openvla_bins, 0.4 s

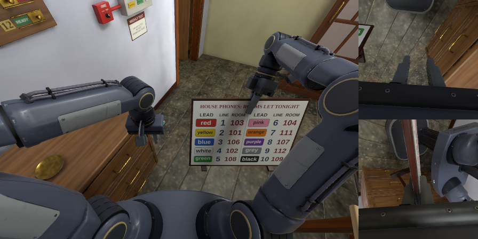R 261 -35 546, -26 88 40, 0 41 -91, 6. L -104 75 528, 0 62 79, -100 0 0, 29. Base. Head 0 52. Camera 773, 0 -61 -79

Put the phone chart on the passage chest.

128 128 128 128 128 128 0 128 128 128 128 128 128 67 144 145 168 128 128
